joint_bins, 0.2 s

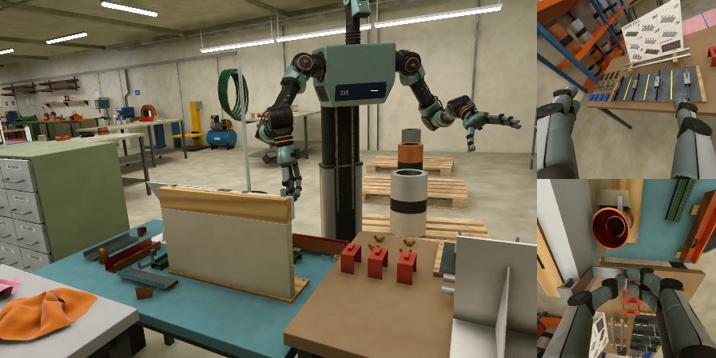R joints 21 34 87 38 -98 -146, 542 -422 309, 17 8 -98, -82 57 -9, 0, tips 0 -8 145, 12 8 147, -12 7 147. L joints -15 35 130 17 -42 76, 536 287 426, 91 -14 -39, -34 -79 -52, 126, tips 0 75 145, 12 -74 147, -12 -74 147. Torso joints 878. Base. Camera 1587 -688 614, -96 18 -23, 19 98 -6

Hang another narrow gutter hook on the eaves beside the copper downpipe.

128 128 126 127 129 127 0 128 128 128 128 128 128 128 128 128 128 128 128 128 128 127 255 128 128 128 128 128 128 128 128 128 128 128 128 128
